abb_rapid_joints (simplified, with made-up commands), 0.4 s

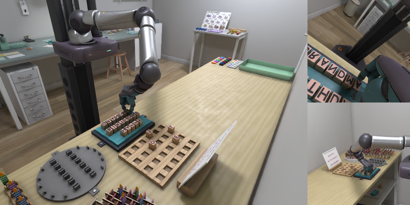R joints -27 84 -62 75 50 92 140, 487 -80 42, -1 -1 -100, -100 -4 1, 6, tips 15 32 124, 15 62 125, 7 45 63, -10 42 56, -22 42 51. Torso joints 751. Camera 1024 -537 503, -55 66 -51, 76 65 2
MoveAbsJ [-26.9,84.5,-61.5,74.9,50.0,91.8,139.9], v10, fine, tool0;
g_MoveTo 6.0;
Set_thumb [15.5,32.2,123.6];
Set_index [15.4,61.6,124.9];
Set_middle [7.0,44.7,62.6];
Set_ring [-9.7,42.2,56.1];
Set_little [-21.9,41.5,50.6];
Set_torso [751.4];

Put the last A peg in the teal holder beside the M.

MoveAbsJ [-27.2,83.9,-61.6,75.8,49.8,91.6,139.5], v10, fine, tool0;
g_MoveTo 9.8;
Set_thumb [15.3,28.3,123.6];
Set_index [15.4,64.8,125.1];
Set_middle [6.9,44.9,63.2];
Set_ring [-9.7,41.4,56.1];
Set_little [-21.6,41.6,50.6];
